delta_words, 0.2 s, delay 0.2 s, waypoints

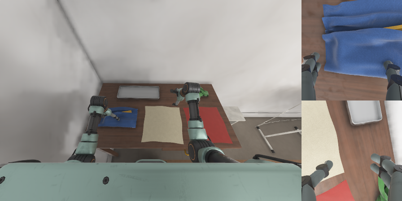R 198 634 465, -15 91 38, 22 -34 92, 79, tips 0 -49 146, 12 47 147, -12 47 147. L -314 717 327, -10 100 0, 100 10 0, 126, tips 0 76 145, 12 -75 147, -12 -74 147. Base. Head 0 55. Camera 1561, 1 82 57, 100 -2 0

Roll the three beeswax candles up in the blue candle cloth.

R right 0 tipaway 0 open 1t500500500i500501500m500500500 L left 1 down 1 near 7 tipnear 1 tipleft 1t500498501i500501500m500501500 B500500500 E500500
